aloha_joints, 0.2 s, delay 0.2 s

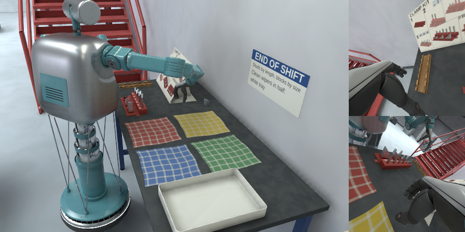R joints 27 91 -43 95 130 -57 -84, 365 -451 111, 0 0 -100, 37 93 0, 48, tips 15 15 124, 21 78 125, 4 78 125. L joints 53 22 -49 121 24 -109 57, 473 98 189, 0 0 -100, -100 0 0, 96, tips 15 12 123, 21 -106 124, 4 -106 125. Torso joints 337. Base. Camera -1008 -1069 834, 79 38 -49, 44 -90 2
[0.933, 0.386, -0.848, 2.104, 0.416, -1.905, 0.990, 1.00, 0.015, 0.012, 0.123, 0.021, -0.106, 0.124, 0.004, -0.106, 0.125, 0.466, 1.596, -0.750, 1.650, 2.268, -0.997, -1.468, 0.50, 0.015, 0.015, 0.124, 0.021, 0.078, 0.125, 0.004, 0.078, 0.125, 0.337, 0.000, 0.000, 0.000]

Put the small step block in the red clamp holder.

[0.933, 0.386, -0.848, 2.104, 0.416, -1.905, 0.990, 1.00, 0.015, 0.012, 0.123, 0.021, -0.106, 0.124, 0.004, -0.106, 0.125, 0.446, 1.633, -0.768, 1.668, 2.274, -0.813, -1.264, 0.50, 0.015, 0.015, 0.124, 0.021, 0.078, 0.125, 0.004, 0.079, 0.125, 0.337, 0.000, 0.000, 0.000]
